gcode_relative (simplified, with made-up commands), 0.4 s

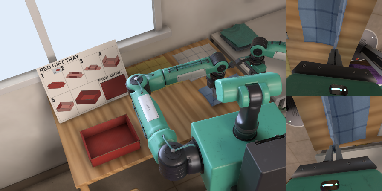R 510 -294 847, -1 0 -100, 99 17 -1, 9. L 472 -85 846, 0 0 -100, -98 -18 0, 2. Base. Camera -546 412 2040, 68 -10 -72, -24 -97 -9

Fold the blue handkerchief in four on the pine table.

T1 G91 G1 X8.6 Y1.3 Z4.9 A0.0 B0.0 C0.0 S4.9
T2 G91 G1 X9.0 Y1.3 Z5.5 A0.0 B0.0 C0.0 S0.0
